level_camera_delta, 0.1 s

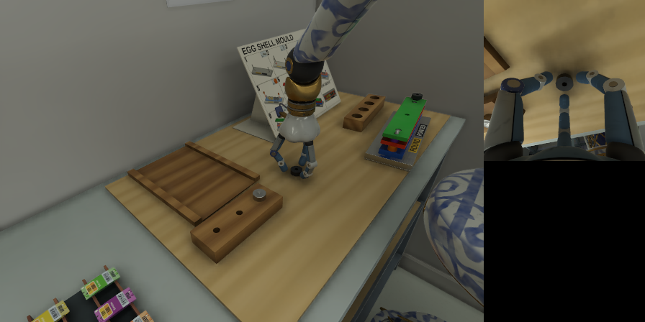R 118 392 556, 0 100 1, 99 0 -10, 43, tips 0 -29 146, 26 15 146, -26 15 146. Base. Camera 425, -3 55 83, 100 5 0

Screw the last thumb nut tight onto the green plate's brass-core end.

R500507500500500500499t500500500i499500500m501500500 B500500500
